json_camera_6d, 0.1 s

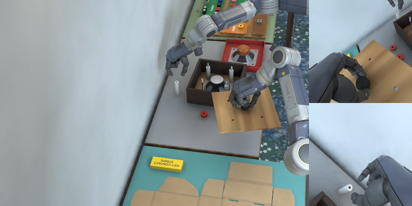R 89 -118 1871, 7 73 68, -99 0 10, 16, tips 15 25 125, 15 69 125, 7 44 73, -10 40 66, -22 39 59. L 303 3 1580, 10 73 68, 98 4 -19, 24, tips 15 -27 124, 24 -66 125, 7 -66 125, -11 -43 56, -22 -42 51. Base. Camera 1288, -10 -73 -67
{"right": {"position": [0.089, -0.118, 1.871], "rotation": [-0.079, 0.684, -0.725, -0.995, -0.004, 0.104], "gripper": 0.016, "thumb": [0.015, 0.025, 0.125], "index": [0.015, 0.069, 0.125], "middle": [0.007, 0.044, 0.073], "ring": [-0.010, 0.040, 0.066], "little": [-0.022, 0.039, 0.059]}, "left": {"position": [0.303, 0.003, 1.580], "rotation": [0.168, -0.682, 0.711, 0.981, 0.041, -0.192], "gripper": 0.024, "thumb": [0.015, -0.027, 0.124], "index": [0.024, -0.066, 0.125], "middle": [0.007, -0.066, 0.125], "ring": [-0.011, -0.043, 0.056], "little": [-0.022, -0.042, 0.051]}, "base": [0.000, 0.000, 0.000]}

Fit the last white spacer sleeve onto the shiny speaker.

{"right": {"position": [0.084, -0.115, 1.870], "rotation": [-0.066, 0.683, -0.728, -0.996, 0.000, 0.091], "gripper": 0.016, "thumb": [0.015, 0.025, 0.125], "index": [0.015, 0.069, 0.125], "middle": [0.006, 0.044, 0.073], "ring": [-0.010, 0.041, 0.065], "little": [-0.022, 0.039, 0.060]}, "left": {"position": [0.303, 0.003, 1.580], "rotation": [0.168, -0.683, 0.711, 0.981, 0.041, -0.192], "gripper": 0.009, "thumb": [0.018, -0.049, 0.117], "index": [0.022, -0.053, 0.121], "middle": [0.007, -0.057, 0.122], "ring": [-0.011, -0.043, 0.056], "little": [-0.022, -0.042, 0.050]}, "base": [0.000, 0.000, 0.000]}
